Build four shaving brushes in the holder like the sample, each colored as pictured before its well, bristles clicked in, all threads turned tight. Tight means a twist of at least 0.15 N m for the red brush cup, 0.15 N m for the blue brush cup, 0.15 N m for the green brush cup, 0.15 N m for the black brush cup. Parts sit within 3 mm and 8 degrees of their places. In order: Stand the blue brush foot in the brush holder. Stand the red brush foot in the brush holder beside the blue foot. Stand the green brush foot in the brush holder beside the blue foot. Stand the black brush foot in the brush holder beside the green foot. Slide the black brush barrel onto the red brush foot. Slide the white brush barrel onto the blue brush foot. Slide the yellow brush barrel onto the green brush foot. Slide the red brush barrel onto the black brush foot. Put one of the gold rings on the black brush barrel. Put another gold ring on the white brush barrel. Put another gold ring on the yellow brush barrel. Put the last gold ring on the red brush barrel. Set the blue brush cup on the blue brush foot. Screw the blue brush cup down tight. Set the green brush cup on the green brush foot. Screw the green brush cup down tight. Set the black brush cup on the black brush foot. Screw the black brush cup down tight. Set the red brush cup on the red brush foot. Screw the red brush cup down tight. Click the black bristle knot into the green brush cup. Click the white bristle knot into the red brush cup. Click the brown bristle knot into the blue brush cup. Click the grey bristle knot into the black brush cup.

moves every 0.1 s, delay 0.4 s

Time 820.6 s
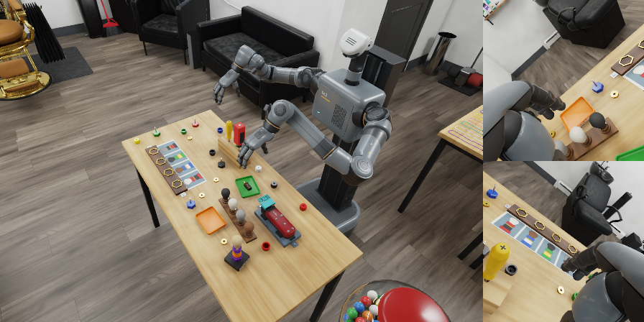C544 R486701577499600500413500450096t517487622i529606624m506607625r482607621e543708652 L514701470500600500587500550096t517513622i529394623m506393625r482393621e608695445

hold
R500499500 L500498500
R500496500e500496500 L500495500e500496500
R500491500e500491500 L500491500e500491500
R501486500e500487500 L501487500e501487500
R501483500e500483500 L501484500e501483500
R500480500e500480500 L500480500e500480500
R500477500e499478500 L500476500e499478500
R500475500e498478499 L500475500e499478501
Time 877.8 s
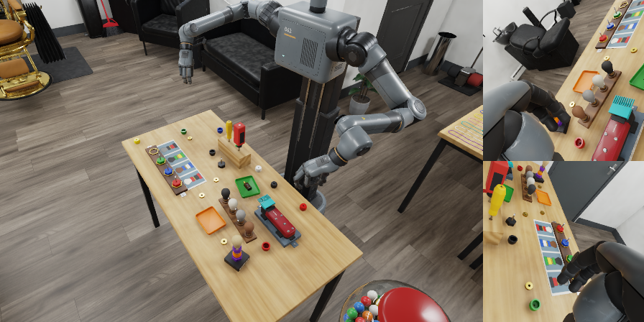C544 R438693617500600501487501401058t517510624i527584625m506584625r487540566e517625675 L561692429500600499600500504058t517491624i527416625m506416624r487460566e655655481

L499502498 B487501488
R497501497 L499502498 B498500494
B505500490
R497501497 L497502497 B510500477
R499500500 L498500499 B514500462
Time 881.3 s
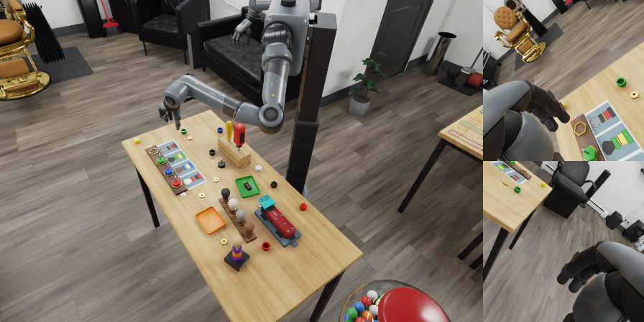C544 R505693724501600501413501451058t517510624i527584625m506584625r487540566e599626696 L430693513500600500562500422058t517491624i527416625m506416624r487460566e529655469

L546535507500504500500
L544534507500503500500
L542537506500503499500
L539541506500504499500
L531545505500504500500
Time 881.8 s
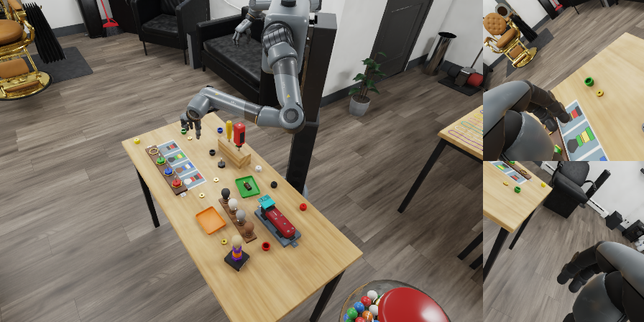C544 R505693724501600501413501451058t517510624i527584625m506584625r487540566e599626696 L449707516499600500558500419058t517491624i527416625m506416624r487460566e549657471

L522547503500503500500
L512542501500502500500
L505532500500502500500e496511507
L502517500
L500505500
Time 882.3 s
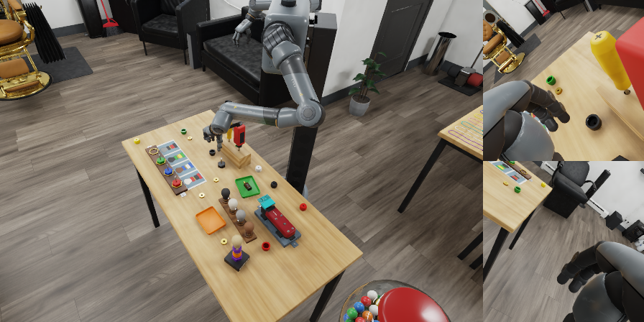C544 R505693724501600501413501451058t517510624i527584625m506584625r487540566e599626696 L473731520500600500552500415058t517491624i527416625m506416624r487460566e565655476

hold
hold
hold
hold
L502507500t500495500i500505500m500505500
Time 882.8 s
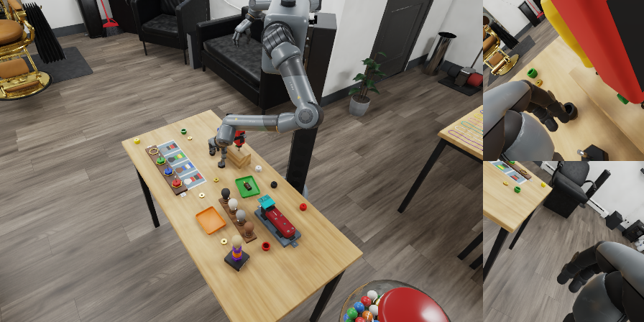C544 R505693724501600501413501451058t517510624i527584625m506584625r487540566e599626696 L477745520500600500550500413058t517491624i527416625m506416624r487460566e564659479

L505515500499499500500
L505524499499498500500t500495500i500505500m500505500
L504529499t500498500i500501500m500501500
L502526499500499500500t500493500i500503500m500503500r500500499
L500518500t499500500i500501500m500501500r500500501
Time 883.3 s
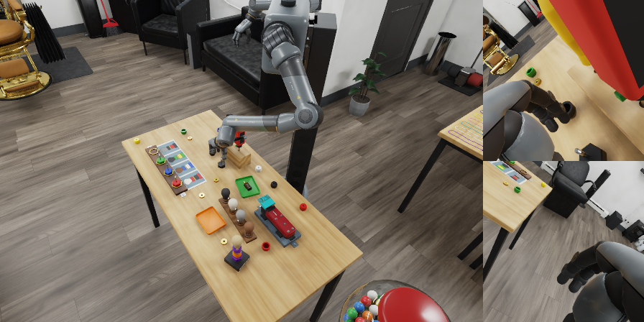C544 R505693724501600501413501451058t517510624i527584625m506584625r487540566e599626696 L477747520500600500550500413054t517488624i527418625m506418624r487460566e564659479

L500509500t500494500i500504500m500504500r500500499
Lt500502500i500501500m500500501r500500501
L501500500t500501500i500499500m500499500
Li500499500m500499500
Lt500497500i500503500m500504500
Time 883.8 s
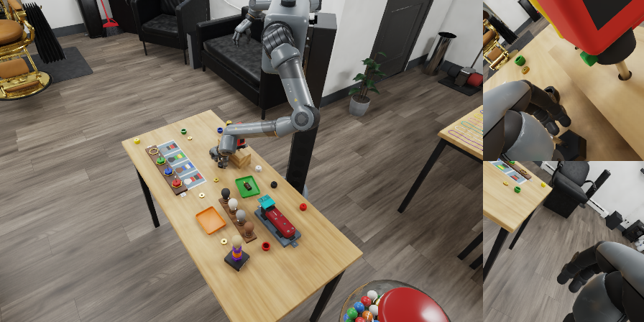C544 R505693724501600501413501451058t517510624i527584625m506584625r487540566e599626696 L478759519500600500552499414044t517482624i526422625m506422624r487460566e562663482

L500501500500499500500t500495500i500505500m500505500
L500501500501497500500t500495500i500505500m500505500
L500500500501498500500t500495500i500505500m500505500
L499500500500500500500t500496500i500505500m500505500
L499500500t500500499i500501500m500501500
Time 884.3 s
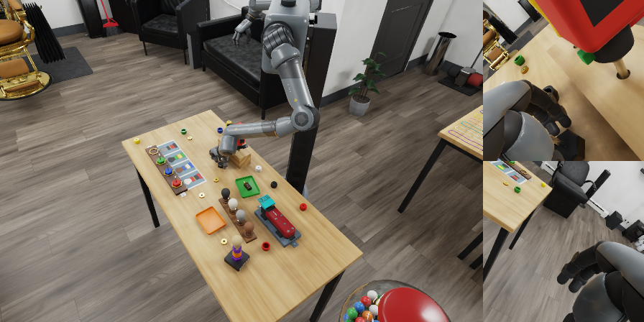C544 R505693724501600501413501451058t517510624i527584625m506584625r487540566e599626696 L479759520500600499552499415041t517482624i526425625m506425625r487460567e562664483

L500500500500501500500t501494499i500502500m500502499r500500499
Lt501487497i500504499m500504498r500500497
L500500500500501500500t501483496i499507498m500507497
Lt501485497r500500497
L500497500t501485497i499509498m500508498r500500497
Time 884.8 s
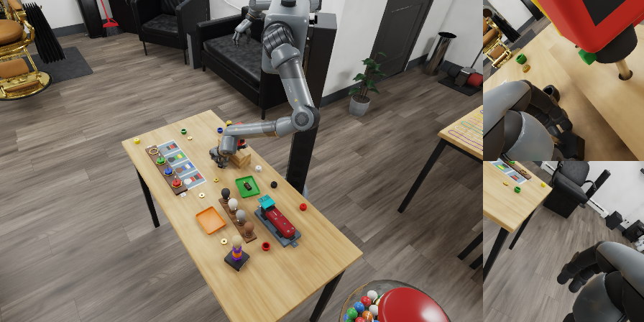C544 R505693724501600501413501451058t517510624i527584625m506584625r487540566e599626696 L478759520500600500553500415034t517480624i526429625m506429625r487460567e562664483

L500483500r500500497
L499466499r500500497e511488494
L497452498r500500497e513483491
L496444498e511480488
L492441497i499508499r500499497e506479487
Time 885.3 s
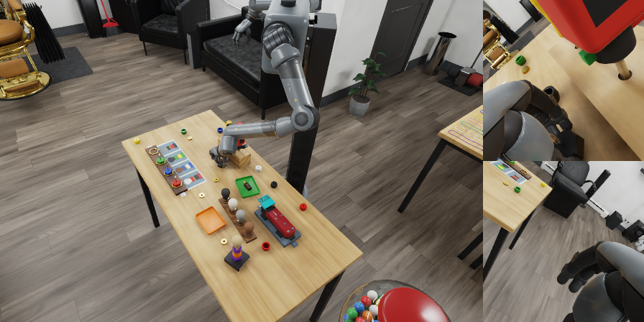C544 R505693724501600501413501451058t517510624i527584625m506584625r487540566e599626696 L478759520500600500552500415031t517477623i526429624m506429624r487460563e562664483

L486441495e500482486
L479442492
L473446490r500499499
L463453487
L455462484500499500500
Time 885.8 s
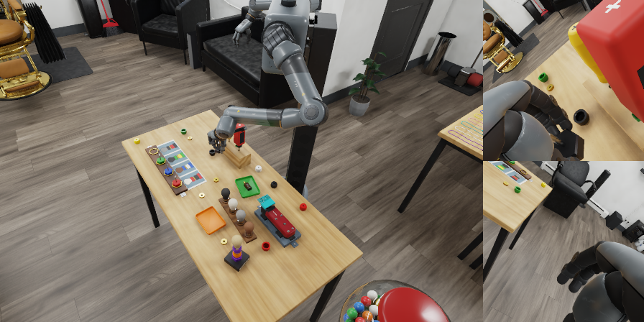C544 R505693724501600501413501451058t517510624i527584625m506584625r487540566e599626696 L477734519500600500552500415031t516477623i526430625m506430625r487460559e568654477

L448476481
L443487481
L440495485
L439498492
L440499505
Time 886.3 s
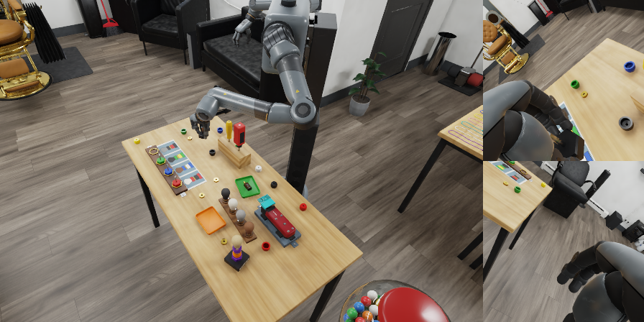C544 R505693724501600501413501451058t517510624i527584625m506584625r487540566e599626696 L457705512500600500553500415031t516477623i526430625m506430625r487458557e556650469

L443500518
L448501531
L455502541
L459508547500499501500
L463516547
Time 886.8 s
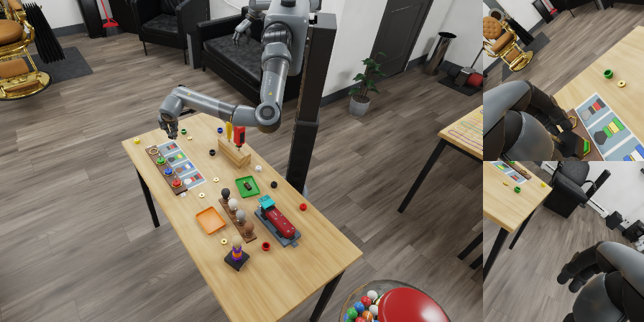C544 R505693724501600501413501451058t517510624i527584625m506584625r487540566e599626696 L425703508501600500553500415031t516477623i526430625m506430625r487458557e525653468

L467528544
L472539538
L479549530
L485556522
L490561516
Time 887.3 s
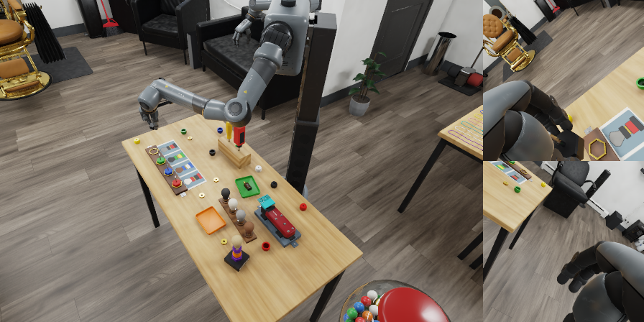C544 R505693724501600501413501451058t517510624i527584625m506584625r487540566e599626696 L401707530501600500554500416031t516477623i526430625m506430625r487458557e499658482

L494562511
L498556506
L500545503
L502527502
hold
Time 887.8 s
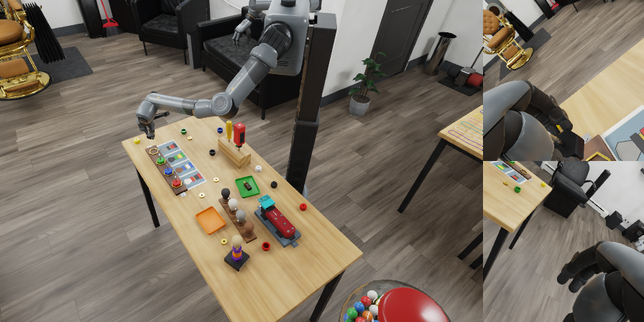C544 R505693724501600501413501451058t517510624i527584625m506584625r487540566e599626696 L391735542501600500554500416031t516477623i526430625m506430625r487458557e486664501

hold
hold
Lt503484497i499508498r500499500
hold
L500500499500499500500
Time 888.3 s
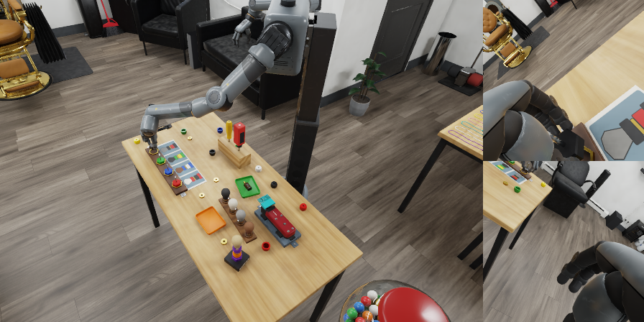C544 R505693724501600501413501451058t517510624i527584625m506584625r487540566e599626696 L390751543500600500554500416031t516477623i526430625m506430625r487458557e480664514

L500500496500497500500
L500500493500496500500
L500500492500496500500
L500500494
L500500497500499500500
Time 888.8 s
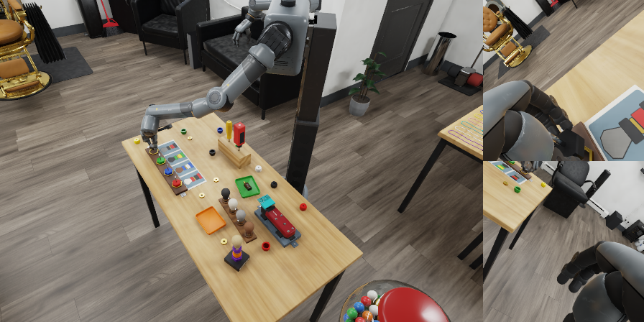C544 R505693724501600501413501451058t517510624i527584625m506584625r487540566e599626696 L391751543500600500555500416031t517477624i526430625m506430625r486457557e481664513

hold
hold
L500500501498501499500t501485497
L500502501496502498500
L499504501495502497500
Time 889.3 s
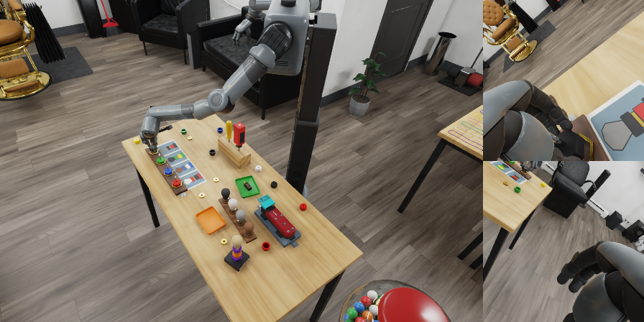C544 R505693724501600501413501451058t517510624i527584625m506584625r487540566e599626696 L390751540500600500559500419031t517477624i526430625m506430625r486457557e482665512

L499505501494501496500
L499505501494501496500
L500505501496501497500
L500505500
L500504501
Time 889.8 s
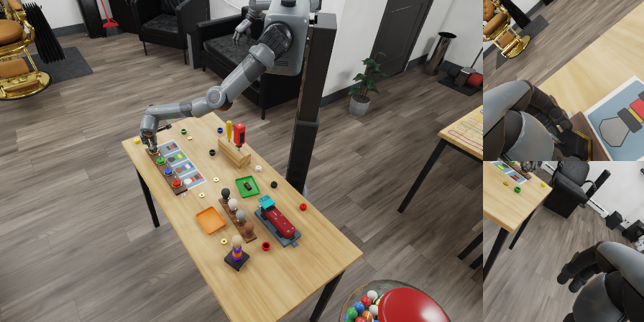C544 R505693724501600501413501451058t517510624i527584625m506584625r487540566e599626696 L390752540504600494557493418031t517478624i526430625m506430625r486457557e480664514

L499502501
L499501501502500502500
L499501501504500503500
L501502499506500504500
L501502498507500505500
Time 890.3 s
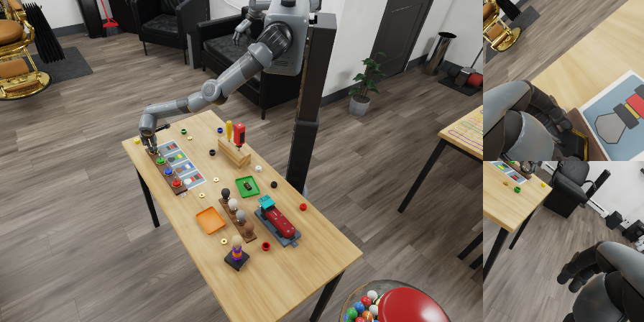C544 R505693724501600501413501451058t517510624i527584625m506584625r487540566e599626696 L390755540507599490556487418031t517478624i526430625m506430624r486457557e475660521

L501503498505500503500
L501504498t501483496m500506498
L501504499
hold
hold
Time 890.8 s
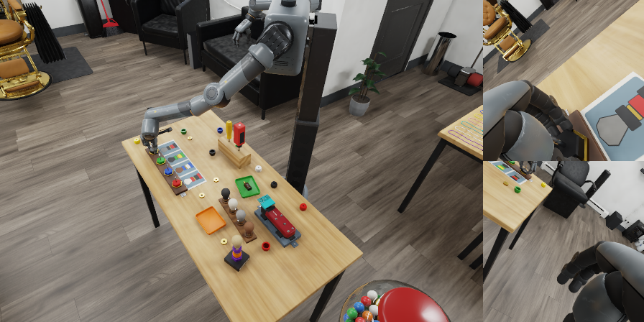C544 R505693724501600501413501451058t517510624i527584625m506584625r487540566e599626696 L390755540500600499556499417031t517478624i526431625m506431624r486457557e477662518

L499501499500500500500
hold
hold
hold
Lt501485497m500505499
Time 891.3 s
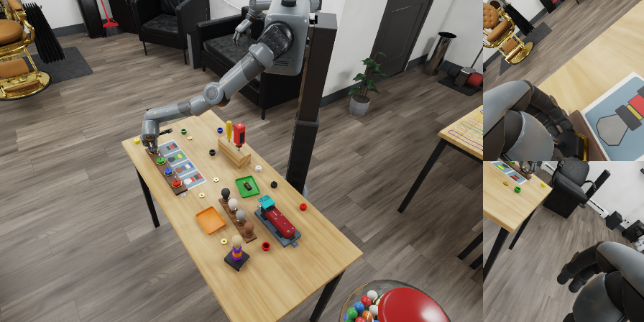C544 R505693724501600501413501451058t517510624i527584625m506584625r487540566e599626696 L390755540500600499556500417031t517478624i526431625m506431624r486457557e477662519

L500502499500499499500t500493499i500503500m500503500
L501504499t500501500i500499500m500499500
hold
L501504499500499499500t500501500i500498500m500498500
Lt500501500i500497500m500497501
L501501499t500502500i500496500m500495501
L500489498t500508500i501491500m500487502r500501504
